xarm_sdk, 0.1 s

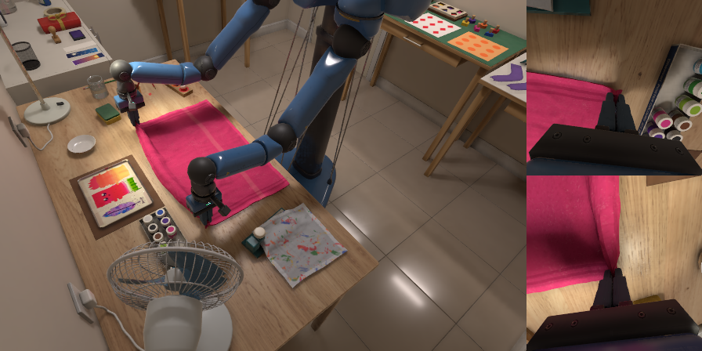R 671 -282 792, 5 0 -100, 100 0 5, 6. L 672 281 793, 5 0 -100, 100 0 5, 7. Base. Camera 887 796 1656, -42 -49 -76, -80 60 5
right.set_servo_cartesian([671.0, -281.8, 792.1, 177.1, -0.2, 90.2])
right.set_gripper_position(54)
left.set_servo_cartesian([671.9, 280.6, 792.6, 177.2, -0.2, 90.0])
left.set_gripper_position(61)
base.move(0.0, 0.0, 0.0)

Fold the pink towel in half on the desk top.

right.set_servo_cartesian([655.0, -281.6, 811.6, 172.4, -0.1, 90.2])
right.set_gripper_position(64)
left.set_servo_cartesian([655.9, 280.8, 812.1, 172.5, -0.2, 90.0])
left.set_gripper_position(65)
base.move(0.1, -0.1, 0.0)
